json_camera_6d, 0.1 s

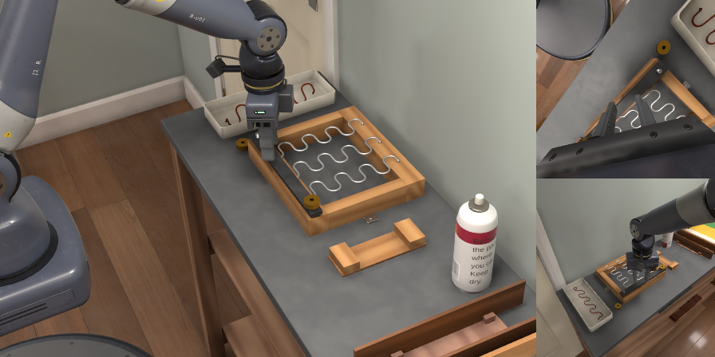R 3 -56 1499, 7 78 63, 13 -63 77, 35. Camera 985, -7 -77 -63
{"arm": {"position": [0.003, -0.056, 1.499], "rotation": [-0.989, -0.023, 0.146, 0.128, -0.629, 0.767], "gripper": 0.035}}

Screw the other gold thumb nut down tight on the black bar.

{"arm": {"position": [-0.010, -0.070, 1.517], "rotation": [-0.936, 0.274, -0.221, -0.344, -0.576, 0.742], "gripper": 0.035}}
